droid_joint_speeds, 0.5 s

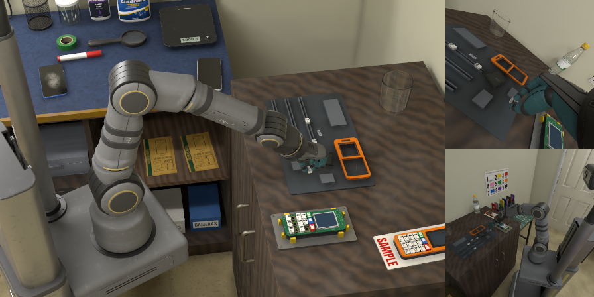R joints 8 7 -15 118 27 19 -17, 488 -127 56, 8 16 -98, 91 -41 0, 0, tips 13 30 105, 14 49 106, 6 37 57. Torso joints 492. Base. Camera -300 -1044 1305, 37 61 -70, 85 -53 -1

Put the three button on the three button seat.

[0.50, -0.04, -0.18, 0.07, 0.60, 0.33, -1.09, 1.00, 0.000, 0.000, 0.000, 0.000, 0.000, 0.000, 0.000, 0.000, 0.000, 0.000, 0.000, 0.000, 0.000]
